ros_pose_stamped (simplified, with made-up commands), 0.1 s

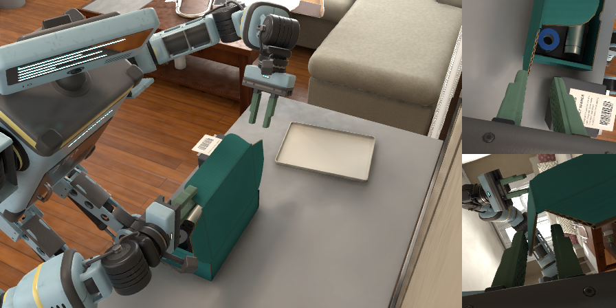R 540 -113 226, 0 100 -9, -8 -9 -99, 26. L 560 172 238, 0 -47 -88, -100 1 0, 25. Base. Camera 957 -694 949, -37 67 -65, 88 47 -2
right_pose: {position: {x: 0.5397, y: -0.1127, z: 0.2264}, orientation: {x: -0.737, y: 0.029, z: 0.027, w: 0.674}}
right_gripper: {position: 0.0263}
left_pose: {position: {x: 0.5598, y: 0.1716, z: 0.2385}, orientation: {x: 0.685, y: -0.688, z: 0.169, w: 0.171}}
left_gripper: {position: 0.0255}
base: {forward: 0.0000, left: 0.0000, turn_left: 0.000}

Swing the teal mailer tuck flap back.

right_pose: {position: {x: 0.5438, y: -0.1321, z: 0.2324}, orientation: {x: -0.735, y: 0.058, z: 0.060, w: 0.673}}
base: {forward: -0.0001, left: 0.0002, turn_left: 0.000}
